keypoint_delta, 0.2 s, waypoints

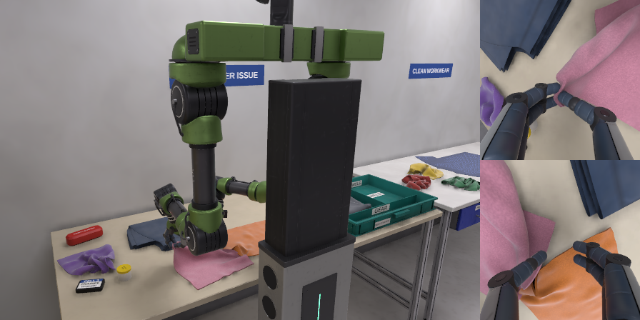R -108 752 1381, -8 99 14, -17 -15 97, 39, tips 0 -29 145, 12 28 146, -12 28 146. L -259 713 1242, -21 91 36, 82 37 -45, 0, tips 0 5 140, 12 -8 144, -12 -8 145. Base. Camera 815, 0 28 96, 100 0 0

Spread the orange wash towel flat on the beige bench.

R475515490518501489492504491t500499501i500501500m500501500 L502500494501500502501500502t500479487i500520490m500521489 B500500500
